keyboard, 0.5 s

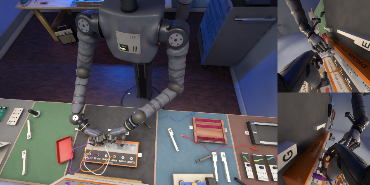R -298 883 96, 14 49 -86, 99 -3 15, 0, tips 17 36 106, 19 56 108, 7 45 62, -10 43 56, -22 42 51. L -189 824 94, -24 49 -84, 96 0 -27, 15, tips 17 -26 107, 17 -68 108, 6 -44 74, -9 -40 66, -21 -39 59. Base. Camera 944, -5 88 46, 100 6 0

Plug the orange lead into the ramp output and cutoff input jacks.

R> f1 thumb -4 -22 14 index -5 21 15 L> d32 r24 w8 i5 x1
